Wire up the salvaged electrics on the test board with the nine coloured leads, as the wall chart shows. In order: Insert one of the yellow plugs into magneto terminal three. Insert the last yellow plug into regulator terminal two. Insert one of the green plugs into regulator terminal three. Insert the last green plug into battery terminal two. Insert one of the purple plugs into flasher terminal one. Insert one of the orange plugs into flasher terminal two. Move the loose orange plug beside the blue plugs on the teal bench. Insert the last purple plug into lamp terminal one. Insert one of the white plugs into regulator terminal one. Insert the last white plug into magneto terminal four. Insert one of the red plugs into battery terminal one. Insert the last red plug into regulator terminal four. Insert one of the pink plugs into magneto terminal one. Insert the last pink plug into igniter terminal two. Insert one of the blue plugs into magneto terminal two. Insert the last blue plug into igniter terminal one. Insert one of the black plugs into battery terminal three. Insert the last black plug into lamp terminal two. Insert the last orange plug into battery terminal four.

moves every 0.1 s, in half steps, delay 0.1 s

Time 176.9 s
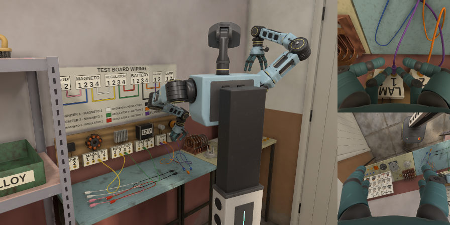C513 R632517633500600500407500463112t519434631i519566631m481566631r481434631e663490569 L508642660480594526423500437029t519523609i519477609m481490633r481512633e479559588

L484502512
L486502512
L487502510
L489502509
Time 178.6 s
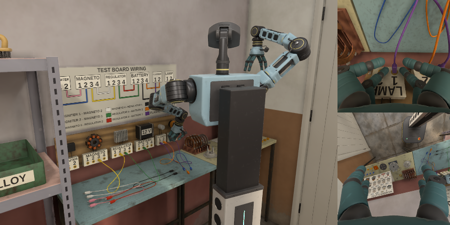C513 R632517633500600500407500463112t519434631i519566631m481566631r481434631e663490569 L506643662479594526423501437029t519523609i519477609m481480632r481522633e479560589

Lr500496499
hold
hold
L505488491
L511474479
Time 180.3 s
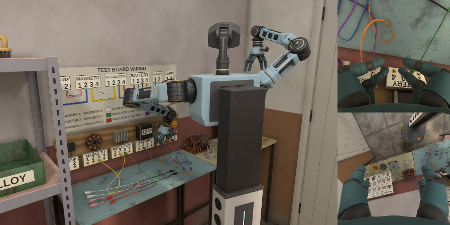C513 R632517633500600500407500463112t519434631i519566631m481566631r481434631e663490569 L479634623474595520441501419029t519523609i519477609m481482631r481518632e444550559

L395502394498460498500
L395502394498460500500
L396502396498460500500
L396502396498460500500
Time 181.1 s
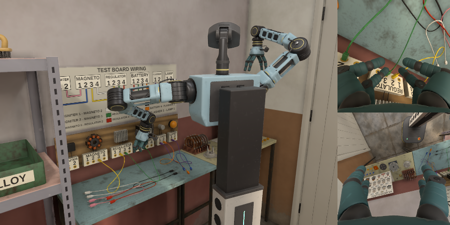C513 R632517633500600500407500463112t519434631i519566631m481566631r481434631e663490569 L446635590471595507481501402029t519523609i519477609m481482631r481518632e436545523

L394502398498460498500
L394500398498460500500
L394500398500462500500
L394500398500464500500
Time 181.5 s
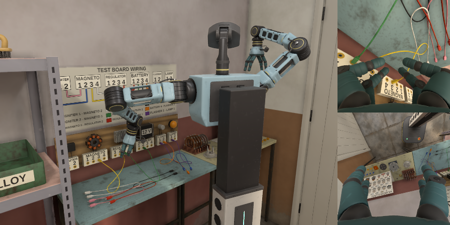C513 R632517633500600500407500463112t519434631i519566631m481566631r481434631e663490569 L429636574471596499503500400029t519523609i519477609m481482631r481518632e439542508

L392500395500466500500
Re500500498 L392502395500468500500e523492446
L394512396500470500500e519496458
L396524400500472500500e511502475
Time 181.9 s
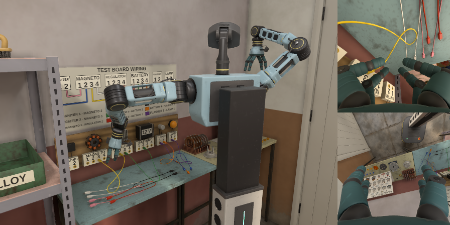C513 R632517633500600500407500463112t519434631i519566631m481566631r481434631e663490569 L414636560473596495519500402029t519523609i519477609m481482631r481518632e441540501

L407552409500474500500
L421576423500478500500
L446592449500484500500
L470594470500488502500
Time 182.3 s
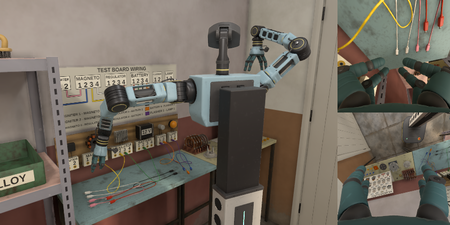C513 R632517633500600500407500463112t519434631i519566631m481566631r481434631e663490569 L397645544475596491535500406029t519523609i519477609m481482631r481518632e441541502

L487578488
L499558496
L502534498
L504518499500500500500
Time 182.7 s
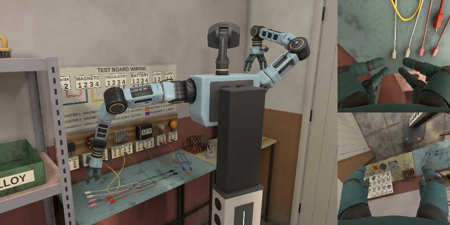C513 R631517633500600500407500463112t519434631i519566631m481566631r481434631e663490569 L394657542474596490539500408029t519523609i519477609m481482631r481518632e439545510

hold
hold
hold
hold
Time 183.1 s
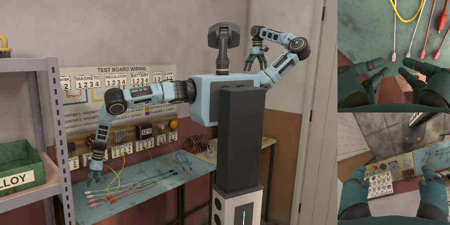C513 R632517633500600500407500463112t519434631i519566631m481566631r481434631e663490569 L394658542475596490539500408029t519523609i519477609m481482631r481518632e438545511

hold
L502498500
L504498501
hold
L504498501
hold
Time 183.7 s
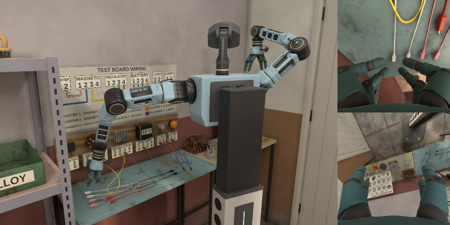C513 R632517633500600500407500463112t519434631i519566631m481566631r481434631e663490569 L395658542475596490539500408029t519523609i519477609m481482631r481518632e438545511

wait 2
L500504500
L500510500500502500500
L500520498500504500500
L500528498500506500500
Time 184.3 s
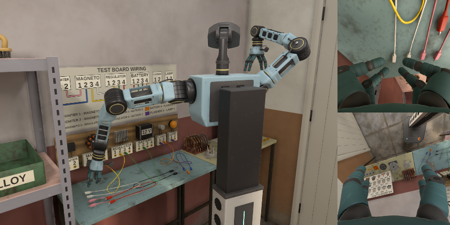C513 R632517633500600500407500463112t519434631i519566631m481566631r481434631e663490569 L395659542475596490538500408029t519523609i519477609m481482631r481518632e438546511

L500536498500508500500
L500542498
L500540498
L502536498
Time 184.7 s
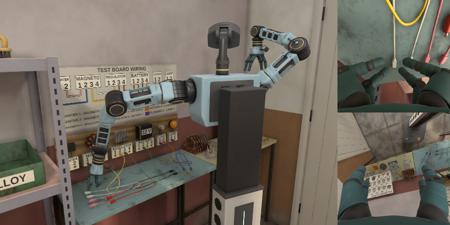C513 R632517633500600500407500463112t519434631i519566631m481566631r481434631e663490569 L394665542475596490535500406029t519523609i519477609m481482631r481518632e438548515

L502526498
L502518500
L500510498
hold
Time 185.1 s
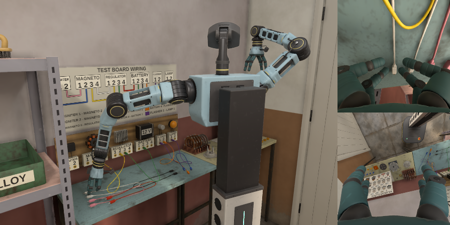C513 R632517633500600500407500463112t519434631i519566631m481566631r481434631e663490569 L394670542475596491535500406029t519523609i519477609m481482631r481518632e438552520

hold
hold
Lm500507500r500493500
Lm500510500r500490500
hold
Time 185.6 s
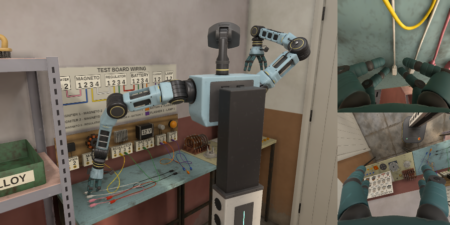C513 R632517633500600500407500463112t519434631i519566631m481566631r481434631e663490569 L394670542474596491535500406029t519523609i519477609m481484631r481516632e438552520

Lr500490499
Lm500508498r500487497
Lm500512496r500485495
Lm500516494r500483493
Lm500517493r500483492
Lm500518492
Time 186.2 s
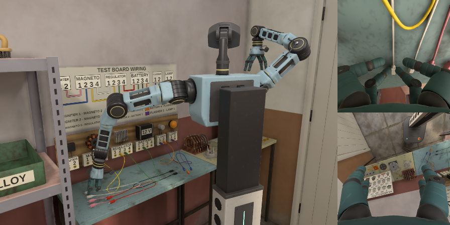C513 R632517633500600500407500463112t519434631i519566631m481566631r481434631e663490569 L394670542474596490535500406029t519523609i519477609m481488633r481510633e438552520

Lm500518492
Lr500484492
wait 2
L502488500
L502472498
L502444498
L502420498500502500500
L502394498
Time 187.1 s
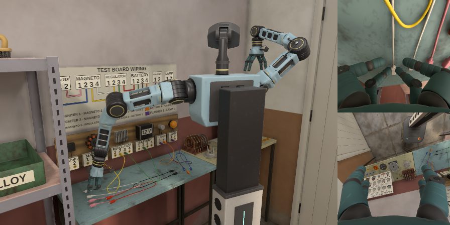C513 R631517633500600500407500463112t519434631i519566631m481566631r481434631e663490569 L394665542474596491535500406029t519523609i519477609m481488632r481511632e438548514

L502376498500506500500
L506368499500520500500
L512372502500534500500
L532396516500550500500
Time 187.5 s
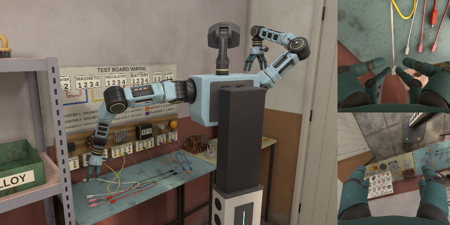C513 R632517633500600500407500463112t519434631i519566631m481566631r481434631e663490569 L395646542474596492529500404029t519523609i519477609m481488632r481511632e442540499

L554428533500558500500
L571458547500564500500
L576478554500568500500
L576490554500570500500
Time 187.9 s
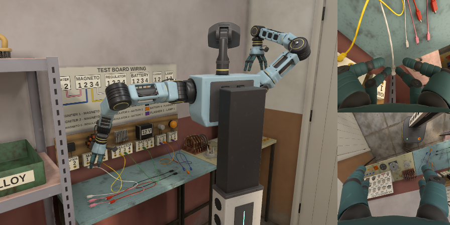C513 R632517633500600500407500463112t519434631i519566631m481566631r481434631e663490569 L401635546473596499503500400029t519523609i519477609m481488632r481511632e446537493

L574498554500570500500
L572502556500570500500
L571504558500570498500
L569508563500570498500
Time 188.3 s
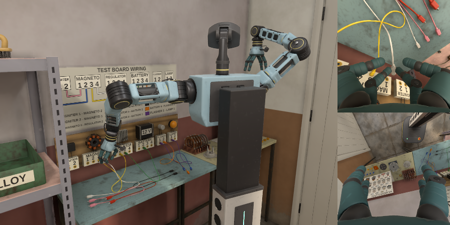C513 R632517633500600500407500463112t519434631i519566631m481566631r481434631e663490569 L414635556474596510461500408029t519523609i519477609m481488632r481511632e446536492

L566510571500566498500
L558518582500562500500
L547522591502554500500
L529528590502540500500
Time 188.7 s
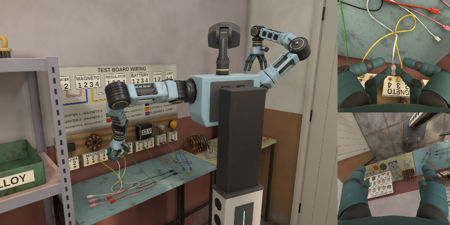C513 R632517633500600500407500463112t519434631i519566631m481566631r481434631e663490569 L423636566479596518434500425029t519523609i519477609m481488632r481511632e444537496

L514530582500524500500
L502526565500512500500
L498518544
L497510526
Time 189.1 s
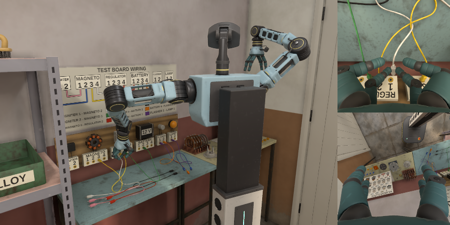C513 R632517633500600500407500463112t519434631i519566631m481566631r481434631e663490569 L426641579483596521422500438029t519523609i519477609m481488632r481511632e439542507

hold
hold
hold
hold
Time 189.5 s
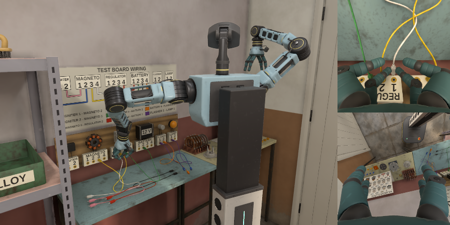C513 R632517633500600500407500463112t519434631i519566631m481566631r481434631e663490569 L426642583483596521421500438029t519523609i519477609m481488632r481511632e438543510

L498498504
L495498507500498498500
L493496511
L490496513
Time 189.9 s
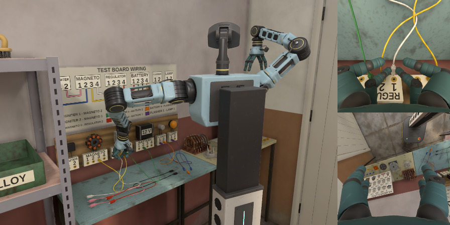C513 R632517633500600500407500463112t519434631i519566631m481566631r481434631e663490569 L425642584484596521422500438029t519523609i519477609m481488632r481511632e438544511

L488496513500498500500
L488496515500498500500
L488496515
L488498515500498500500
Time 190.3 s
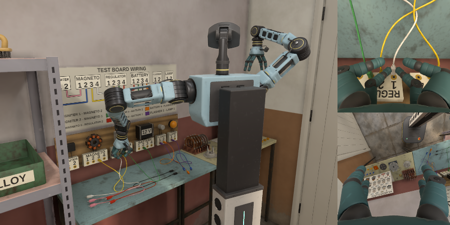C513 R632517633500600500407500463112t519434631i519566631m481566631r481434631e663490569 L423642586484596521422501437029t519523609i519477609m481488632r481511632e438544512

L490500513
L490500513
L490500513
L490500513
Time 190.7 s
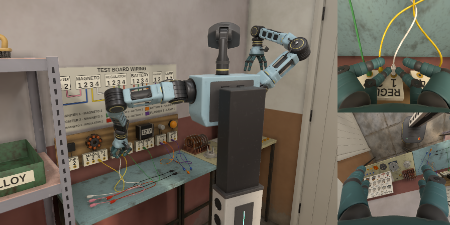C513 R632517633500600500407500463112t519434631i519566631m481566631r481434631e663490569 L421642589484596521423501437029t519523609i519477609m481488632r481511632e437545515

L488502513
L488502515
L488504517
L488504515
